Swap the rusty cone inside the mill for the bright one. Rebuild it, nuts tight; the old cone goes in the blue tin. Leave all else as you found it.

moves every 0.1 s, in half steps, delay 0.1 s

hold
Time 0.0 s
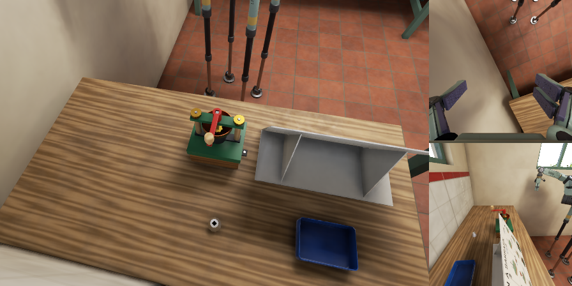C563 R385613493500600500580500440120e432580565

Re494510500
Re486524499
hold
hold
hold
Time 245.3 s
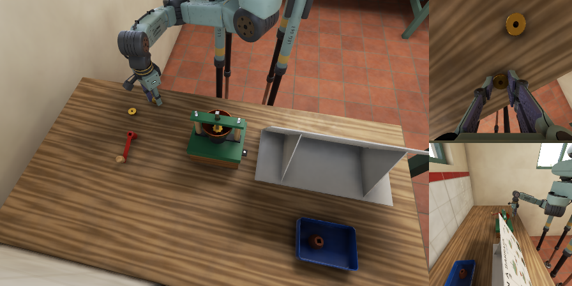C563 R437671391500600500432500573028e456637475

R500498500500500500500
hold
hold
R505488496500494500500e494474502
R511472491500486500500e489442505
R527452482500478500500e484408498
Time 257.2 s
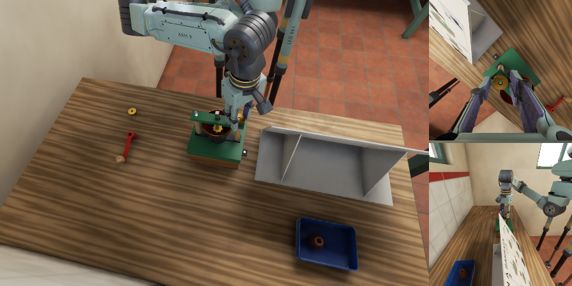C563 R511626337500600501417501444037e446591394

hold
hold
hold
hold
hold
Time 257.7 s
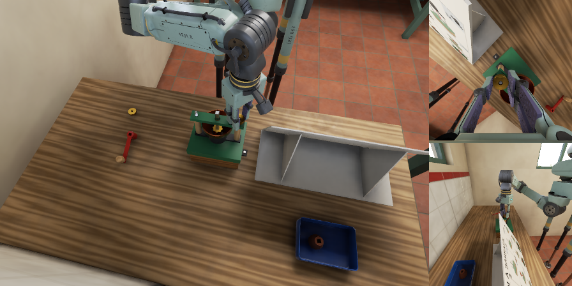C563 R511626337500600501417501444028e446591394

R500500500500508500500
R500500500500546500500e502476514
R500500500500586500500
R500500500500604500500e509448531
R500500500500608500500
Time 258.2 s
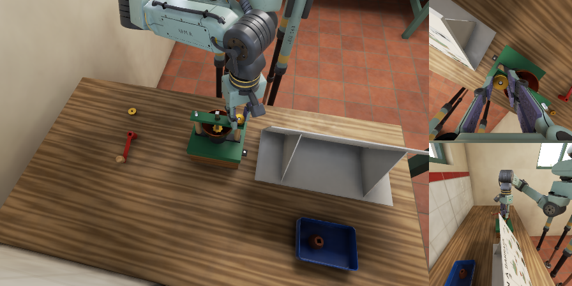C563 R511626337501600501401501484028e447584398

R500500500500606500500e507472517
R500500500500606500500e506484508
R500500500500606500500e502492506
R500500500500608500500e497506499
R500500500500606500500e500500500
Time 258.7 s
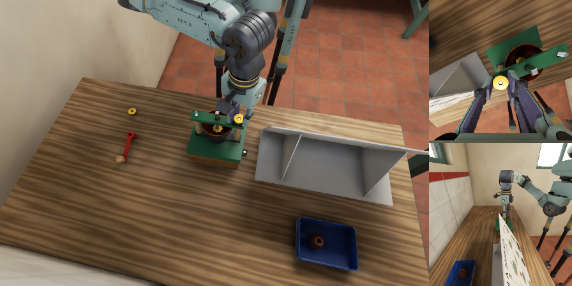C563 R511626337501600500434501575028e448580401

R500500500500608500500e501498502
R500500500500606500500e498508496
R500500500500606500500e500500500
R500500500500608500500e503494501
R500500500500606500500e498506496
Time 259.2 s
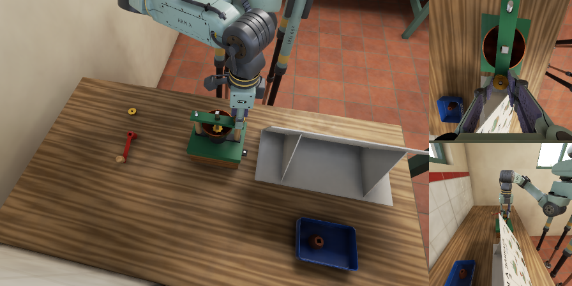C563 R511626337500600499529501596028e448579401

R500500500502608499500e501500497
R500500500502608499500e503494501
R500500500500608500500e498504496
R500500500500608500500e499500498
R500500500500608500500e501496502
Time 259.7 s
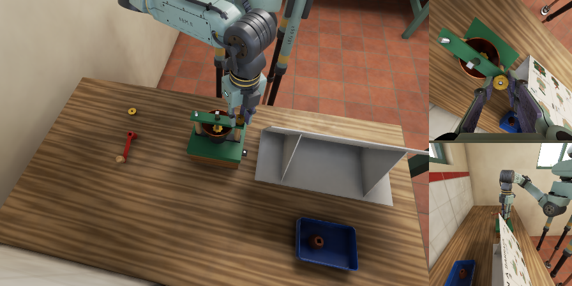C563 R511626337500600499597501526028e448579401

R500500500500608500500e501498502
R500500500500604500500e501500497
R500500500500606500500e499500498
R500500500500606500500e499502498
R500500500500608500500e500500500
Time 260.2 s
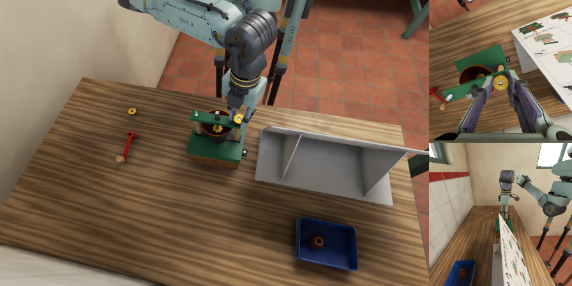C563 R511626337499600500572501431028e448579400

R500500500500606500500e498502501
R500500500500606500500e499502498
R500500500500608500500e502492504
R500500500500598500500
R500500500500564500500
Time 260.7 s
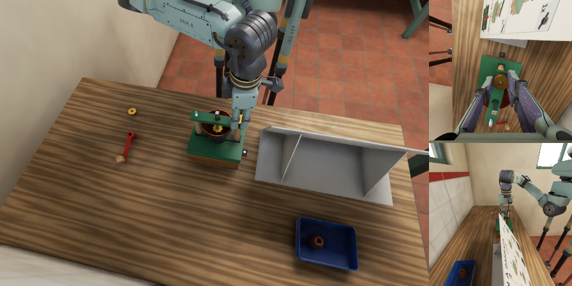C563 R511627337499600501480501402028e449576402

hold
hold
hold
R499500498500500500510
R499500498500500500509
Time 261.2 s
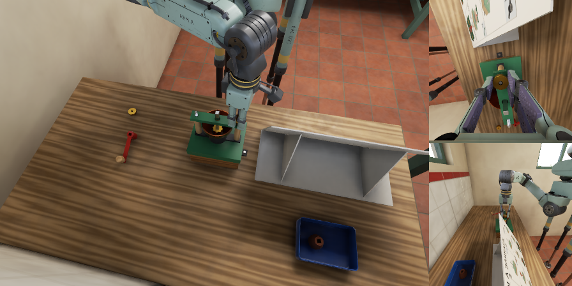C563 R511627337499600501463501407028e450575402

R500500500
hold
R500500500500476500500
R500500500500432500500
R500500500500402500500
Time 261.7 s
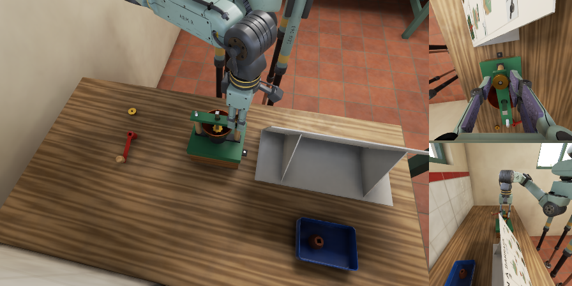C563 R511626337499600501476501403037e448579400

R500500500500396500500e487552475
R500500500500392500500e493534483
R500500500500394500500e498516490
R500500500500392500500e501500497
R500502500500392500500e499504498
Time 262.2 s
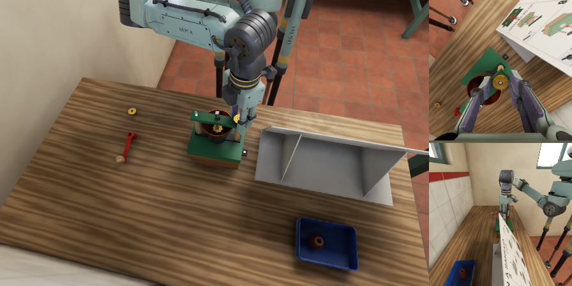C563 R511626337500600500570500428037e446587396

R500500500500396500500e500502500
R500500500500394500500e499500503
R500500500498394501500e500502500
R500500500498394501500e499500503
R500500500500394500500e499504498
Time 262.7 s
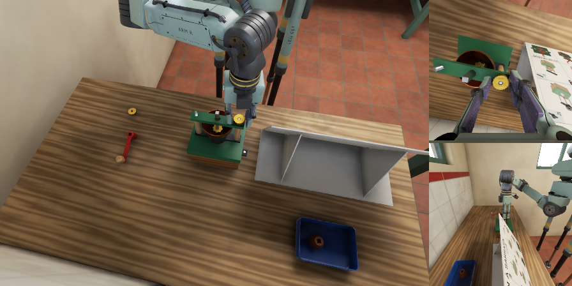C563 R511627337500600499598500521037e446588397

R500500500500394500500e500500500
R500500500500394500500e500500500
R500500500500394500500e500500500
R500500500500394500500e502494504
R500500500500392500500e501496502
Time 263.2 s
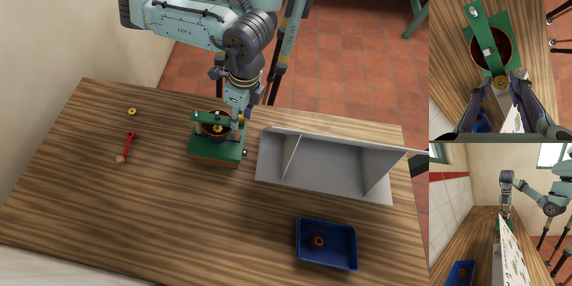C563 R511627337501600499534500594037e446588397

R500500500500392500500e499504498
R500500500498396501500e502498499
R500500500498394501500e499504498
R500500500500392500500e501500497
R500500500500392500500e501500497
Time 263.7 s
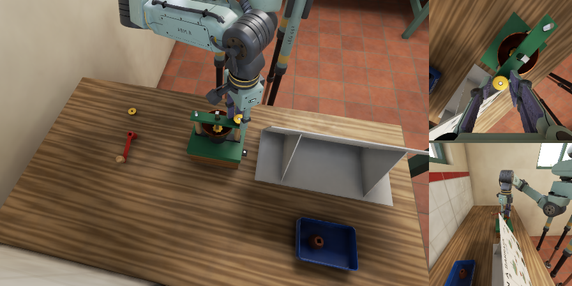C563 R511627337501600500438501579037e446588396

R500500500500392500500e502496499
R500500500500394500500e502492504
R500500500500392500500e500506496
R500500500500394500500e498506496
R500500500500394500500e498516490
